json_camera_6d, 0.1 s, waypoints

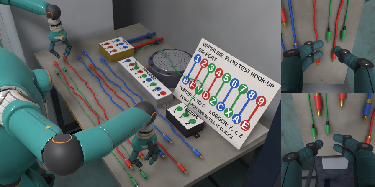R 14 237 1084, 1 76 65, 84 -36 40, 19, tips 0 -19 145, 12 17 147, -12 18 147. L -407 -201 1605, 1 77 64, -85 34 -40, 19, tips 0 18 145, 12 -17 147, -12 -18 146. Base. Camera 1830, 0 -77 -64
{"right": {"position": [0.014, 0.237, 1.084], "rotation": [-0.538, -0.542, 0.646, 0.843, -0.358, 0.401], "gripper": 0.019, "thumb": [0.000, -0.019, 0.145], "index": [0.012, 0.017, 0.147], "middle": [-0.012, 0.018, 0.147]}, "left": {"position": [-0.407, -0.201, 1.605], "rotation": [0.523, 0.542, -0.657, -0.852, 0.342, -0.396], "gripper": 0.019, "thumb": [0.000, 0.018, 0.145], "index": [0.012, -0.017, 0.147], "middle": [-0.012, -0.018, 0.146]}, "base": [0.000, 0.000, 0.000]}

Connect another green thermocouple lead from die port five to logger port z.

{"right": {"position": [0.010, 0.252, 1.103], "rotation": [-0.538, -0.542, 0.645, 0.843, -0.357, 0.403], "gripper": 0.020, "thumb": [0.000, -0.019, 0.145], "index": [0.012, 0.018, 0.147], "middle": [-0.012, 0.018, 0.147]}, "left": {"position": [-0.403, -0.180, 1.618], "rotation": [0.523, 0.539, -0.660, -0.852, 0.340, -0.398], "gripper": 0.019, "thumb": [0.000, 0.017, 0.146], "index": [0.012, -0.017, 0.147], "middle": [-0.012, -0.017, 0.147]}, "base": [0.000, 0.000, 0.000]}
